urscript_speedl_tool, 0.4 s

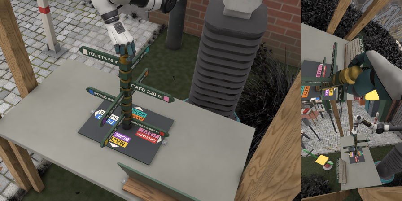R -70 726 918, 0 100 0, 64 0 -77, 39, tips 15 19 125, 24 73 126, 7 74 125, -10 40 66, -21 39 60. Base. Camera 1187, 3 73 68, 100 -4 0

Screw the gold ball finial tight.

speedl(in_tool([0.004, 0.000, 0.001, 0.00, 0.00, 0.97]), a=5)
rq_move(198)
set_thumb([0.002, 0.027, -0.005])
set_index([-0.002, -0.014, -0.002])
set_middle([-0.002, -0.013, -0.004])
set_ring([0.000, 0.000, -0.002])
set_little([-0.001, 0.000, -0.005])
set_base([0.000, 0.000, 0.000])
